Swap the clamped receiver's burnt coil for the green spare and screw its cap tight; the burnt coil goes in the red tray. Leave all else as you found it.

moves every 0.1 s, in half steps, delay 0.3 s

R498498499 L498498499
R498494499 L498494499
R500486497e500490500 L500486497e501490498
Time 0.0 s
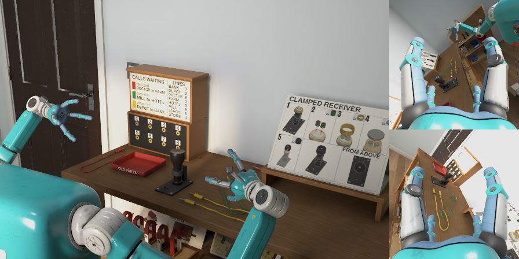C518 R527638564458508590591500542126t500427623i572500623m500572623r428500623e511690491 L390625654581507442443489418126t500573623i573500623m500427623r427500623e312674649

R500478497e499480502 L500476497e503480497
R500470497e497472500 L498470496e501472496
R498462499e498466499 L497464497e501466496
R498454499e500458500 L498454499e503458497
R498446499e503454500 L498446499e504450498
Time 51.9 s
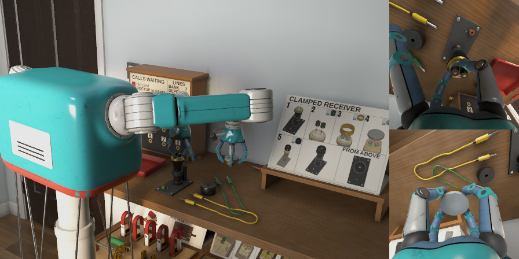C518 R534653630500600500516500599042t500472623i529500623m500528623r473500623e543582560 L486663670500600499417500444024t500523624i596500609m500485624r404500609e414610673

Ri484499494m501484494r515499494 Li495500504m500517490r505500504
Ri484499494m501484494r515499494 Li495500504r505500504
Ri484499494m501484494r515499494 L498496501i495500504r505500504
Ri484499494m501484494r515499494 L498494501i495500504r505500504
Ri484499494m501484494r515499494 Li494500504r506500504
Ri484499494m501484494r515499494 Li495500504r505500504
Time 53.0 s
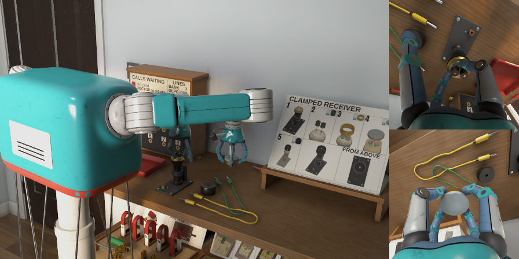C518 R534653630500600500516500599042t500472623i529500623m500528623r473500623e543582560 L486663670500600499417500444024t500522624i583500619m500485624r417500619e414610673

Ri484498494m501484494r515498494
Ri484498494m501484494r515498494
Ri484498494m501484494r515498494 Li498500501r502500501
Ri484498494m501484494r515498494
Ri484498494m501484494r515498494
Ri484498494m501484494r515498494
Ri484498494m501484494r515498494 Li498500501r502500501
Ri484498494m501484494r515498494
Ri484498494m501484494r515498494
Ri484498494m501484494r515498494 L498492501t500488495i504500498m500513493r496500497
Ri484498494m501484494r515498494 L497490500t500493497i511500494m500503497r489500494
Ri484498494m501484494r515498494 L497488500t500497499i516500489m500497499r484500489
Ri484498494m501484494r515498494 L497488500i514500490m500494501r486500490
Ri484498494m501484494r515498494 Lm500493502r492500493
Ri484498494m501484494r515498494 Li506500495r494500495
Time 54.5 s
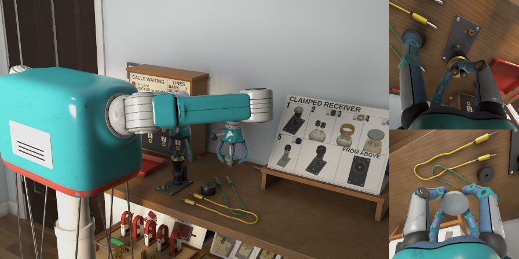C518 R534653630500600500516500599042t500472623i529500623m500528623r473500623e543582560 L486663670500600500417500444019t500519623i582500619m500487623r419500619e414610673

Ri484498494m501484494r515498494 Lt500496500m500504500
Ri484498494m501484494r515498494 Lt500495500i502500498
Ri484498494m501484494r515498494 Lt500495500m500506500
Ri484498494m501484494r515498494 Lt500495500m500506500
Ri484498494m501484494r515498494 Lt500495500m500505500
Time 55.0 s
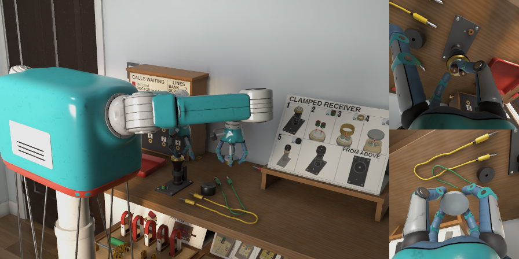C518 R534653630500600500516500599042t500472623i529500623m500528623r473500623e543582560 L486662670500600500417500444023t500518623i595500609m500482623r406500611e414609674

Ri484498494m501484494r515498494 Lt500499500m500506500
Ri484498494m501484494r515498494 Lt500497498m500506497
Ri484498494m501484494r515498494 Lt500492495i499500500m500512493r502500502
Ri484498494m501484494r515498494 Lt500487493i497500503m500516489r505500504
Ri484498494m501484494r515498494 Li495500504m500516490r507500506
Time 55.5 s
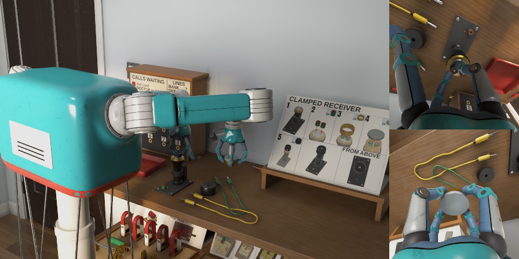C518 R534653630500600500516500599042t500472623i529500623m500528623r473500623e543582560 L486661670500600500417500444012t500513624i594500610m500488625r404500609e414609674

Ri484498494m501484494r515498494 Li495500504
Ri484498494m501484494r515498494 Li495500504r505500504
Ri484498494m501484494r515498494 Li496500503r505500504
Ri484498494m501484494r515498494
Ri484498494m501484494r515498494
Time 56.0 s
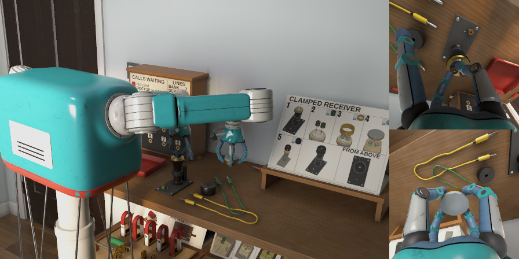C518 R534653630500600500516500599042t500472623i529500623m500528623r473500623e543582560 L486662670500600500417500444009t500512623i589500615m500489623r410500614e414609674

Ri484498494m501484494r515498494
Ri484498494m501484494r515498494
Ri484498494m501484494r515498494 L499496498
Ri484498494m501484494r515498494 L499488498
Ri484498494m501484494r515498494 L499480498
Ri484498494m501484494r515498494 L497468500
Ri484498494m501484494r515498494 L492460503502496499500
Ri484498494m501484494r515498494 L475468521502486499500
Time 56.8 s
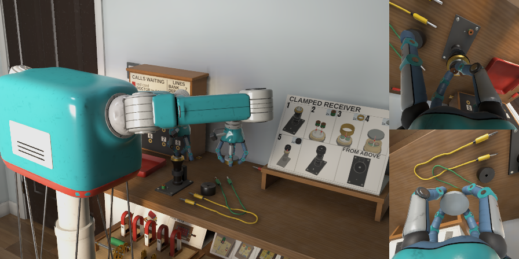C518 R534653630500600500516500599042t500472623i529500623m500528623r473500623e543582560 L486661670500600500417500444009t500512623i586500617m500489623r414500617e414609674

Ri484498494m501484494r515498494 L457482539500474500500
Ri484498494m501484494r515498494 L445492551498468501500
Ri484498494m501484494r515498494 L442496553500466500500e450520540
Ri484498494m501484494r515498494 L442496553500466500500e446524535
Ri484498494m501484494r515498494 L444496552500466500500
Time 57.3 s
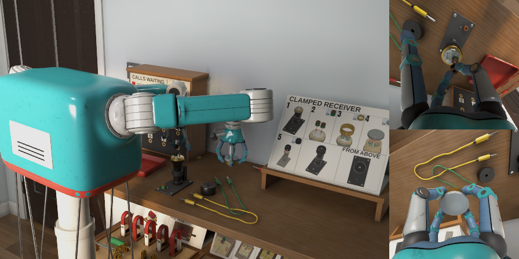C518 R534653630500600500516500599042t500472623i529500623m500528623r473500623e543582560 L481654675501600501423501436009t500512623i586500617m500489623r414500617e409607680

Ri484498494m501484494r515498494 L447500552501466502500
Ri484498494m501484494r515498494 L447506549501466502500e450502530
Ri483498494m501484494r515498494 L452516543500466500500e451500529
Ri483498494m501484494r515498494 L460526537500466500500e459508518
Ri483498494m501484494r515498494 L462530536500466500500
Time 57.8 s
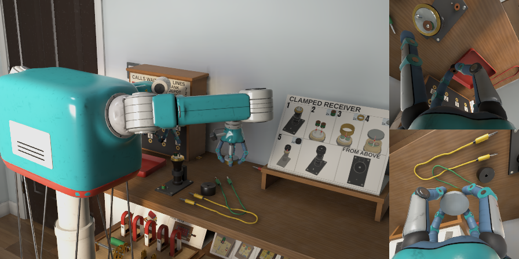C518 R534653630500600500516500599042t500472623i529500623m500528623r473500623e543582560 L467653688500600501445501416009t500512623i586500617m500489623r414500617e395611690

Ri484498494m501484494r515498494 L463530535500466500500
Ri483498494m501484494r515498494 L462530533500466500500
Ri483498494m501484494r515497494 L462530536502466499500
Ri483497494m501484494r515497495 L462530536502466499500
Ri483497494m501484494r515497495 L461530534500466500500
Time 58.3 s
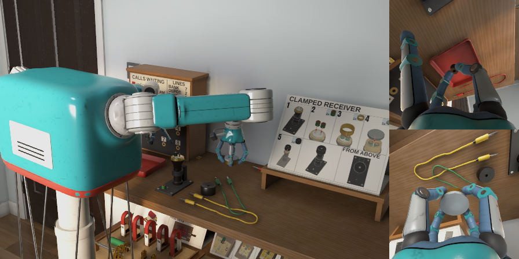C518 R534653630500600500516500599042t500472623i529500623m500528623r473500623e543582560 L454661701500600500478500402009t500512623i586500617m500489623r414500617e383614695

Ri483497494m501484494r515497494 L461530534500466500500
Ri484497494m501484494r515497494 L464534532500468500500
Ri484497494m501484494r515497494 L473548525500476500500
Ri483497494m501484494r515497494 L482560516502484499500
Ri483497494m501484494r515497494 L492554506e496528485
